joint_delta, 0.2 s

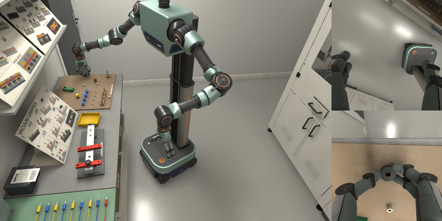R joints 25 37 47 -146 81 -1, 470 -573 43, -3 1 -100, -91 40 3, 18, tips 0 -18 144, 12 18 146, -12 18 146. L joints -13 64 100 -118 81 -81, 378 502 138, 0 0 -100, 0 -100 0, 126, tips 0 75 145, 12 -74 147, -12 -74 147. Torso joints 880. Base. Camera 772 1111 1046, -41 -62 -66, -84 55 1

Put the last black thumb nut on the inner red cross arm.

R483512551507530303485t500521490i500482493m500483494 B500500500
